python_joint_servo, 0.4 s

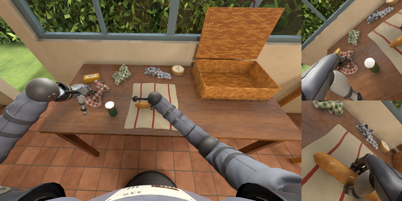R joints 32 5 -47 84 -1 -78 49, 575 -8 40, 0 0 -100, 100 -3 0, 40, tips 15 19 125, 21 73 125, 3 74 125, -12 73 122, -28 71 109. L joints 16 57 -11 131 44 -88 39, 460 300 222, 0 0 -100, -100 0 0, 96, tips 15 12 123, 21 -106 124, 4 -106 125, -13 -107 122, -28 -104 102. Torso joints 760. Base. Head 0 52. Camera 126 0 665, 62 0 -79, 0 -100 0
right.servo_j([0.553, 0.084, -0.819, 1.462, -0.022, -1.353, 0.849])
right.gripper.move(0.040)
right.move_thumb(0.015, 0.019, 0.125)
right.move_index(0.021, 0.073, 0.125)
right.move_middle(0.003, 0.074, 0.125)
right.move_ring(-0.012, 0.073, 0.122)
right.move_little(-0.028, 0.071, 0.109)
left.servo_j([0.287, 0.991, -0.199, 2.286, 0.774, -1.533, 0.683])
left.gripper.move(0.096)
left.move_thumb(0.015, 0.012, 0.123)
left.move_index(0.021, -0.106, 0.124)
left.move_middle(0.004, -0.106, 0.125)
left.move_ring(-0.013, -0.107, 0.122)
left.move_little(-0.028, -0.104, 0.102)
torso.move(0.760)
base.move(0.000, 0.000, 0.000)
head.move(0.001, 0.907)

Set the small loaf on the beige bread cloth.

right.servo_j([0.547, 0.081, -0.825, 1.442, -0.027, -1.326, 0.849])
right.gripper.move(0.024)
right.move_thumb(0.015, 0.028, 0.123)
right.move_index(0.021, 0.068, 0.124)
right.move_middle(0.003, 0.071, 0.124)
right.move_ring(-0.013, 0.070, 0.121)
